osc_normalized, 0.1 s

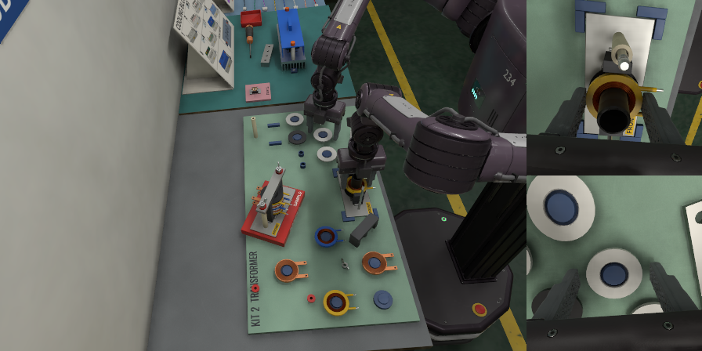R 441 -217 814, 0 0 -100, -87 49 0, 73. L 385 4 842, 0 0 -100, -100 -1 0, 57. Base. Camera 587 587 1659, 4 -61 -79, -100 4 -9

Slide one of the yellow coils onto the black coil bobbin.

[0.000, 0.000, 0.000, 0.000, 0.000, 0.000, -0.32, 0.001, 0.000, -0.025, 0.000, 0.000, 0.000, 0.12, 0.000, 0.000, 0.000]
